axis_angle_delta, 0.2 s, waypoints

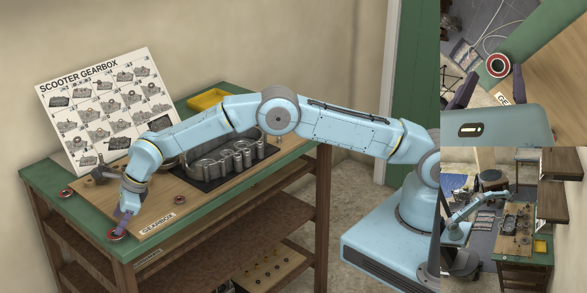R 603 580 49, 27 47 -84, 87 -50 0, 64. Camera -407 1078 847, 66 -56 -50, -68 -73 -8

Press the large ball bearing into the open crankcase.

position: -0.1 0.4 -0.3; rotation: 0.86 -0.36 0.35 0.1; gripper: 6.4
